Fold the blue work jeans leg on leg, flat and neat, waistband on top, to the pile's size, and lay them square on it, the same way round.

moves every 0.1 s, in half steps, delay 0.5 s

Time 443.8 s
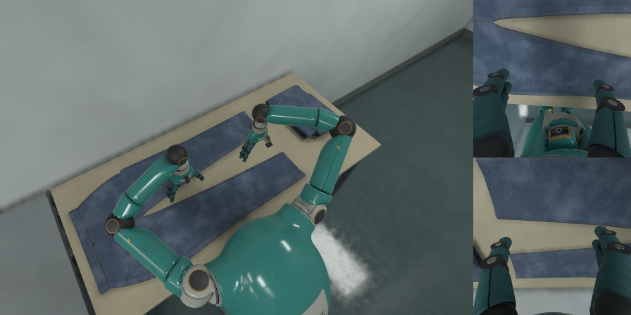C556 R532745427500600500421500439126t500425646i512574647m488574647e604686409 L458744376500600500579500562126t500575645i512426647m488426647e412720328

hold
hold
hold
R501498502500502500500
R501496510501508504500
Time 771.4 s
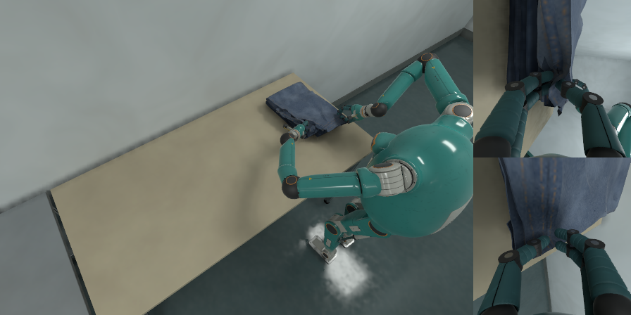C556 R658778511460574554456432559007t500488645i512512647m488512647e732696519 L604777487558540571526409531001t500512646i512494647m488494647e566736373

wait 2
L501500502t500467479i500524486m500524486
L503498503t500478487i500513492m500514492
L503494503t500501496i500492498m500492498
L501492504t500518499i500478500m500478500
L502492506t500521500i500476500m500475500
L502492506t500522501i500476501m500476501
L501496502t500509500i500482500m500480500
L501498502t500502500i500487500m500484500
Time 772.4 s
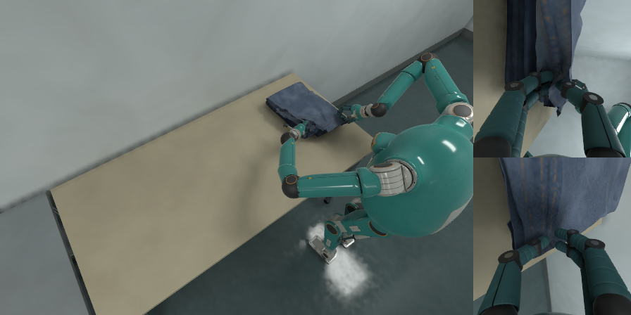C556 R658778511460574554456432559007t500488645i512512647m488512647e732696519 L605776487558540571526409531003t500512645i512492646m488492646e566736374

L501498504t500498500
L501498502
Rt500487504 Li500498500m500494500
L498498501i500500501m500496501
L495496497i500502501m500498501
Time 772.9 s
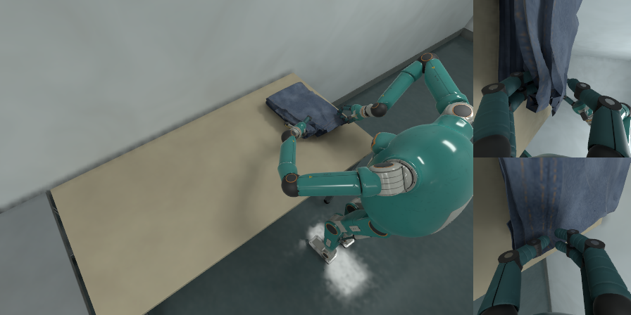C556 R658778511460574554456432559007t500488645i512512647m488512647e732696519 L605773488558541571526409531051t500533645i512464646m488466646e565734375

L492496494i500503501m500500501
L489496493i500506500m500505500
L489496491i500506500m500507500
R502508499 L486496488i500505500m500507500
R502502499 L483498486
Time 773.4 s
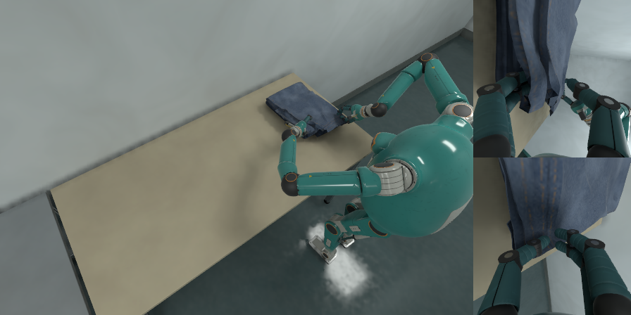C556 R658778511460574554456432559007t500488645i512512647m488512647e732696519 L605772488558541571526409531053t500532645i512462646m488461646e564733374

R500492500 L483500486
R501484497 L483500484
R501478497t500491503e504478499 L485500484
R502476499t500496501e503474497 L485502484
R500476500t500501500 L485502486
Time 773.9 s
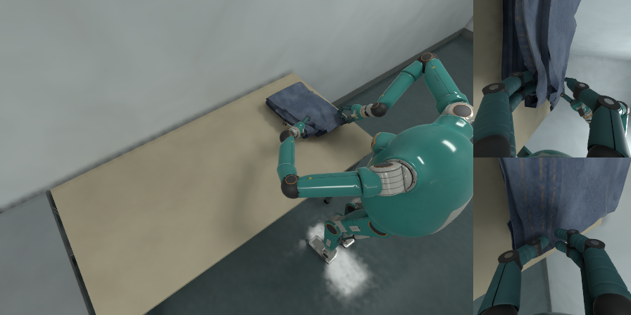C556 R658777511460574554456432559008t500487645i512512647m488512647e733695519 L602771485558541571526409531047t500532645i512469647m488468647e564732371

R499476498t500507498 L485500486
R500476500t500509497 L488504487
R498476501t500508497 L491504490
R500480500 L494502494
R500488500
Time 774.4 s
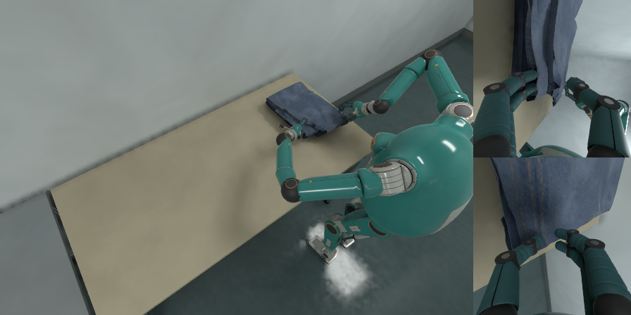C556 R658771511460574554456433560018t500477649i512512647m488512647e734690518 L597771481558540571526409531046t500532645i512469647m488469647e564732367

R500496500 L499502498
hold
hold
hold
L497502497t500492500i500509500m500509500
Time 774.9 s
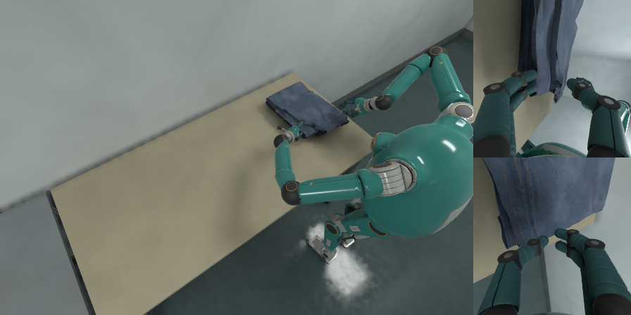C556 R658765511460574554456433560009t500486645i512512647m488512647e735686517 L595771479558540571526409531046t500532645i512469647m488469647e564732364

L494502494t500488500i500512500m500512500
L491504490t500488500i500512500m500512500e496492493
L490506488t500488500i500512500m500512500e498494492
L490506486t500497499i500503499m500503499
L490506486t500488496i500510497m500510497
L494512487498502501500t500495500i500505500m500505500
L499512490t500498501i500503501m500503501
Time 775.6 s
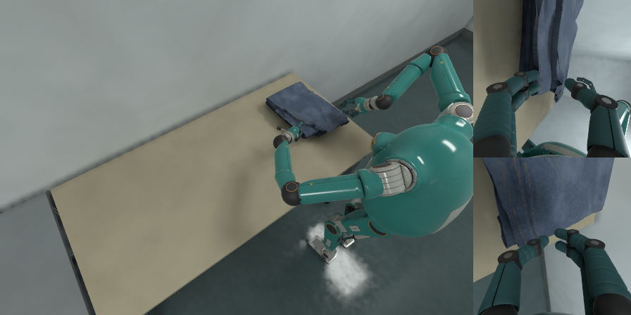C556 R658765511460574554456433560009t500486645i512512647m488512647e735686517 L594771478558540571526409531030t500524645i512477647m488477647e563731363

L501512491497504503500t500502502i500499501m500499501
R500500500 L504514492495508504500t500490496i500508497m500508497
L504514492495508504500t500499500i500501500m500501500
L505516490497508503500t500494497i500505498m500505498
L505516490497506503500t500505502i500497501m500497501
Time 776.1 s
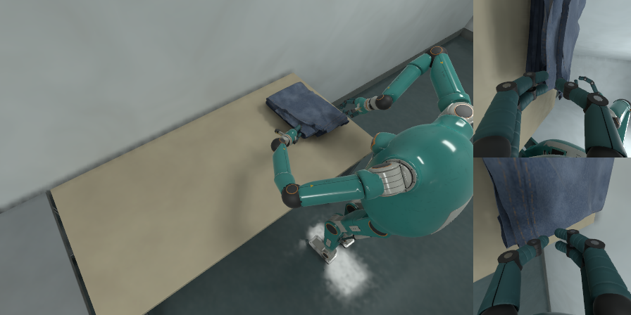C556 R658765511460574554456433560009t500486645i512512647m488512647e735686517 L592773474558541570527409531006t500512644i512488646m488488646e564732361

L506516492497506503500t500503502i500498501m500498501
L505512494
L505510496498504501500
hold
L503500503
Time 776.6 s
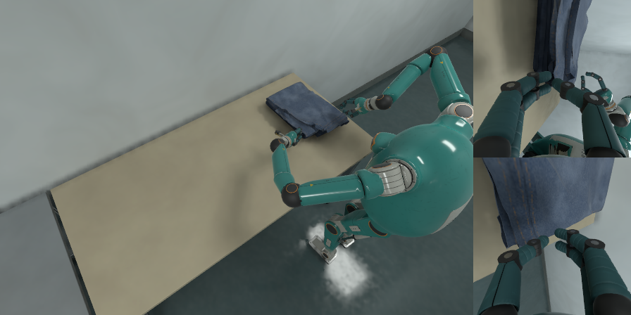C556 R658765511460574554456433560009t500486645i512512647m488512647e735686517 L593778471561546564532411533000t500508643i512492645m488492645e564731362

L506500506
L509500508
L511500507
L511500509
L512500511
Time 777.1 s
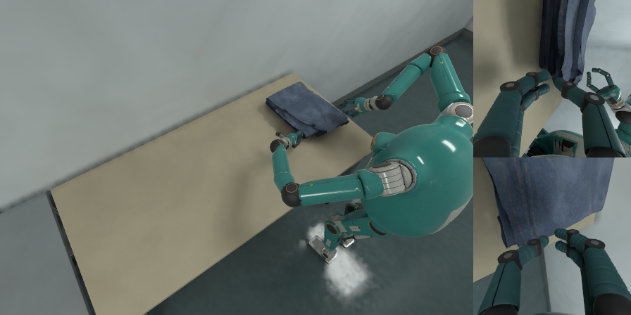C556 R658765511460574554456433560009t500486645i512512647m488512647e735686517 L594780471563547562533412533005t500512645i512489646m488489646e564732363

L512500511
L514500510
L514500510
L514500510
L512500511
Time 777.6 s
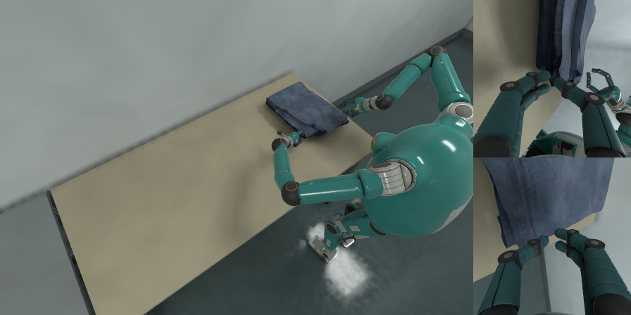C556 R658765511460574554456433560009t500486645i512512647m488512647e735686517 L596780473563547562534412533005t500512646i512489646m488489646e564732365

L512500511
L512500511
L514500510
L514500510
L511500509t500501500
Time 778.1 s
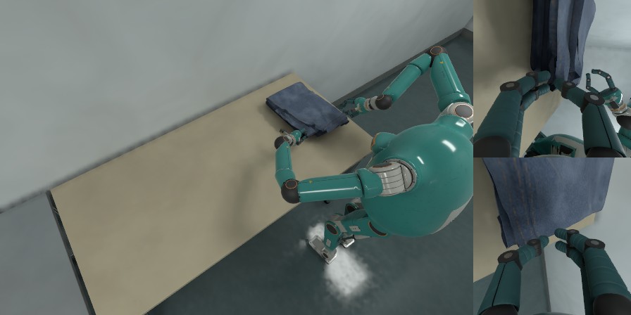C556 R658765511460574554456433560009t500486645i512512647m488512647e735686517 L600779476563547562533412533005t500512645i512489646m488489646e564733368

L509500508
L506500505
L505502503
hold
L503500501
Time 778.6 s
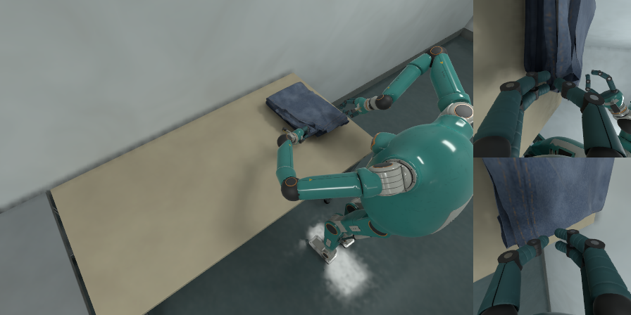C556 R658765511460574554456433560009t500486645i512512647m488512647e735686517 L604779479563547562534412533005t500512645i512489646m488489646e564733370

hold
hold
hold
hold
hold
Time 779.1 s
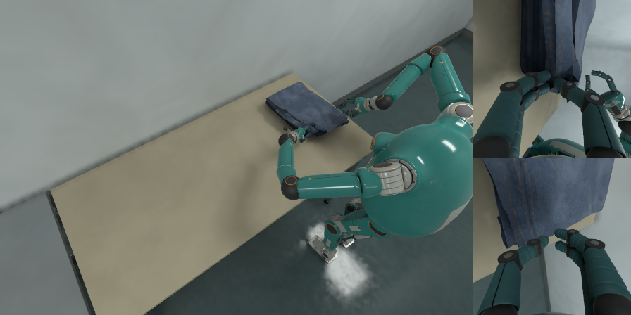C556 R658765511460574554456433560009t500486645i512512647m488512647e735686517 L605780479563547562533412533005t500512645i512489646m488489646e564734371

R500498500t500492500i500509500m500509500 L497500497t500501501
R501494502497500499500t500483500i500517500m500517500 L494500494
R499490503t500476500i500524500m500524500 L489500491
R499488503t500473500i500528500m500527500 L486500488
R499488503497500499500t500472500i500529500m500529500 L483500486
R499486503t500475500i500529500m500529500 L481500485
R497482505497498497500t500472500i500529500m500524500 L480500481t500500499
R497480505t500477499i500522499m500519500 L477500480
R497478505497500497500t500485499m500514499 L478496482
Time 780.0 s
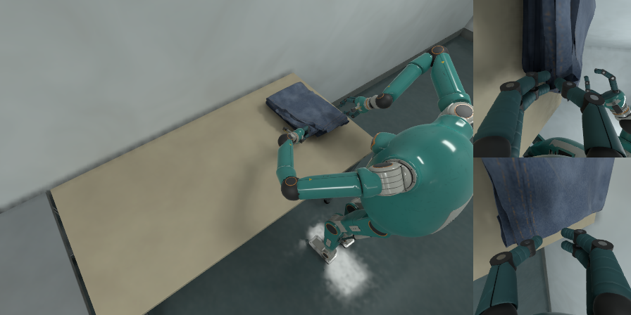C556 R658764511461575553456434560044t500468646i512530647m488530647e736685517 L603779478563547562534412533006t500513646i512489646m488489646e564733369

R498478507495502497500i500505499m500509499e504476492 L480496483
R497476509495500497500 L484496488498498501500
R497476509494500495500 L487496491496494501500
R494474508 L492488496493488504500
R494476508497500497500 L494484500491484505500
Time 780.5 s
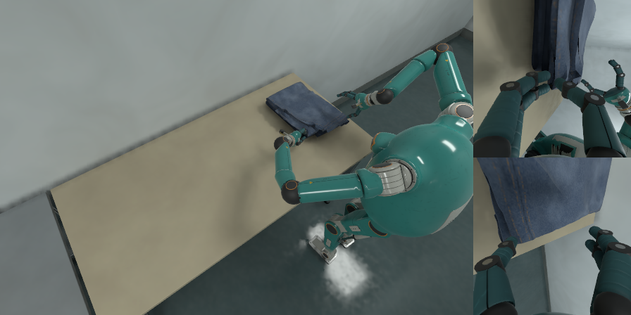C556 R658759512462577551454436562124t500428646i512571647m488568648e738681516 L597779473563547562533412533006t500513645i512489646m488489646e564732364

R497486505 L496488499495488504500
hold
hold
hold
R497488505497500499500 L497488503495492504500t500505500i500495500m500495500
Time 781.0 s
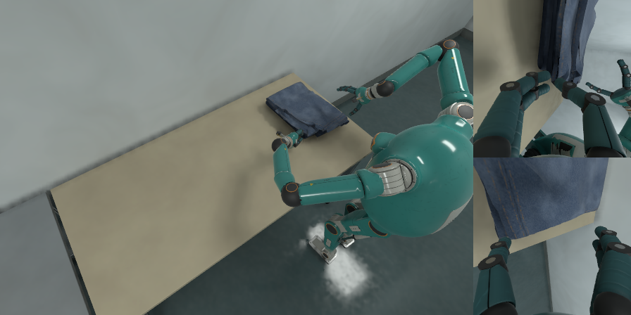C556 R656752514465581548452441565126t500425645i512574646m488574647e740675514 L593777471556551565533414540006t500513645i512489646m488489646e562727361

R497478509495500497500 L494476506489484505500t500513500i500486500m500486500
R495476510495500497500 L490464509487480506500t500521500i500479500m500479500
R495478510494500495500 L490464509487480506500t500525500i500474500m500474500
R493476513494500494500 L490460509488482508500t500527500i500472500m500472500
R493476513492500494500 L491458511487482506500t500528500i500471500m500471500e495430516
